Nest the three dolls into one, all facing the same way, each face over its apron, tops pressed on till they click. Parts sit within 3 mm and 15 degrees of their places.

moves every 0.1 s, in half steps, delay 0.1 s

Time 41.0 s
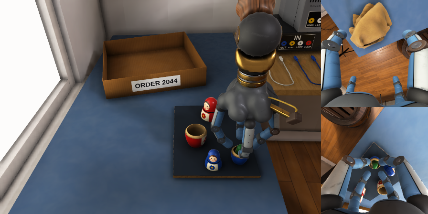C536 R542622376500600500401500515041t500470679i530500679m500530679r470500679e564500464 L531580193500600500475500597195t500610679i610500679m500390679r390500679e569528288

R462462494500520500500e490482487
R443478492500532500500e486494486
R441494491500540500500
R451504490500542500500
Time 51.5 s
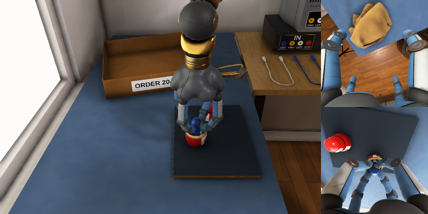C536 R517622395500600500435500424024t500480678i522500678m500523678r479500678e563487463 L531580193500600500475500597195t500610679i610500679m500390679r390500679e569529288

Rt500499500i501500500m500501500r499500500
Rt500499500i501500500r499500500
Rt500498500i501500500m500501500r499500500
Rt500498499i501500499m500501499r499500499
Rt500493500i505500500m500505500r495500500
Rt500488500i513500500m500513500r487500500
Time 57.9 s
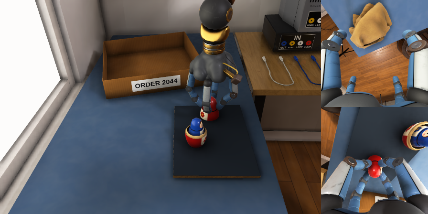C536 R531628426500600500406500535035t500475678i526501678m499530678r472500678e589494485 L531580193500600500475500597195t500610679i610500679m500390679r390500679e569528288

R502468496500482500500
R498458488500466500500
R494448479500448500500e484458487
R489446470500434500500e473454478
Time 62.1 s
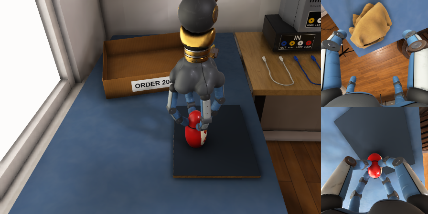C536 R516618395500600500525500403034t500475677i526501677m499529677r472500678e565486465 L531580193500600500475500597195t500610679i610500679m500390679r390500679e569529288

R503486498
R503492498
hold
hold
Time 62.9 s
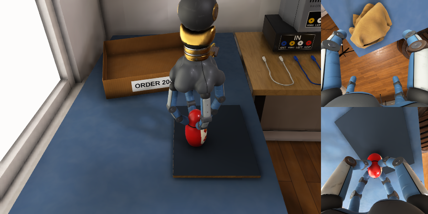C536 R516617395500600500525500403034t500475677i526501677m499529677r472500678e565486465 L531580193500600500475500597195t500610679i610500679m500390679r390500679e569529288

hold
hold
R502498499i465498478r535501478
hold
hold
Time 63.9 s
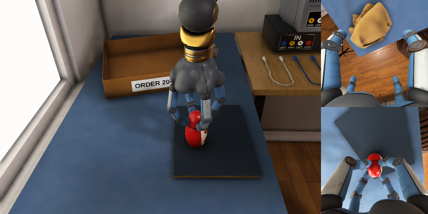C536 R516618395500600500525500403038t500474679i528501679m500531678r471500678e565487465 L532580193500600500475500597195t500610679i610500679m500390679r390500679e569529288

Rt500498499i501500499m500501499r499500499
R502500499t500498499i502500499m500502499r498500499
Rt500489500i509500500m500509500r491500500
Rt500484501i517499501m500516501r485500501
Ri514499501m500513501r488500501
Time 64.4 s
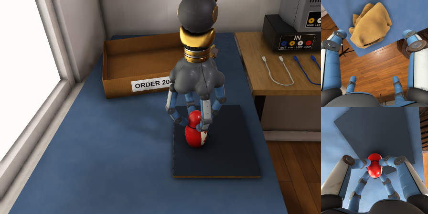C536 R516618395500600500525500403050t500466678i534501678m500536677r466500677e565487465 L531580193500600500475500597195t500610679i610500679m500390679r390500679e569529288

Ri508499501m500506501
Rm500500501
hold
R503492500
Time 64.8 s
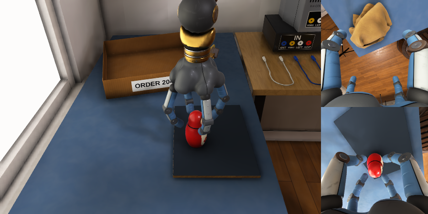C536 R516618395500600500525500403070t500456679i545500679m500545679r456500678e565487465 L531580193500600500475500597195t500610679i610500679m500390679r390500679e569529288

R504482499e499488498
R503462498e502476499
R502438499e507460499
R503424498e512454503
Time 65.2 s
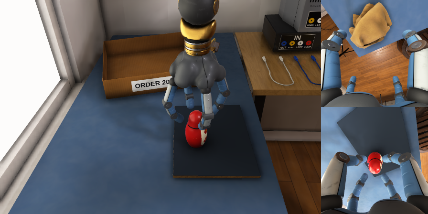C536 R516610395500600500525500403069t500456679i545500679m500545679r456500678e567480466 L531580193500600500475500597195t500610679i610500679m500390679r390500679e569529288

R503420498e514452502
R502430499e513458500
R502444499e509468498
R502460499
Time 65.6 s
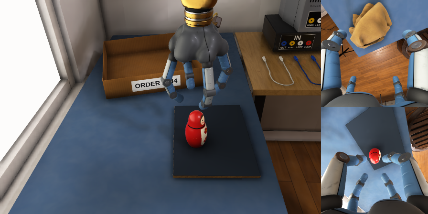C536 R516595395500600500525501403069t500456679i545500679m500545679r456500678e571470467 L532580193500600500475500597195t500610679i610500679m500390679r390500679e569529288

R502474499
R503486498
hold
hold
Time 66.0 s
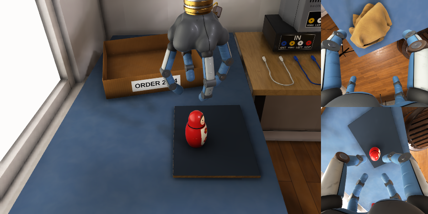C536 R516591395500600500525500403069t500456679i545500679m500545679r456500678e572468467 L531580193500600500475500597195t500610679i610500679m500390679r390500679e569529288

hold
hold
hold
hold
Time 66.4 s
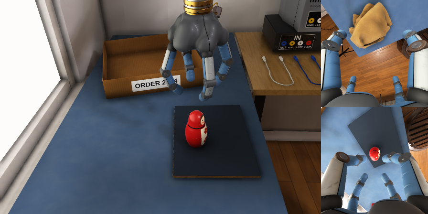C536 R516591395500600500525500403069t500456679i545500679m500545679r456500678e572468467 L531580193500600500475500597195t500610679i610500679m500390679r390500679e569529288

hold
hold
hold
hold
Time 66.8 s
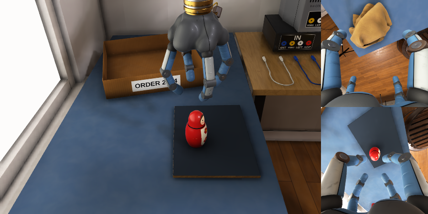C536 R516591395500600500525500403069t500456679i545500679m500545679r456500678e572468467 L531580193500600500475500597195t500610679i610500679m500390679r390500679e569529288

done
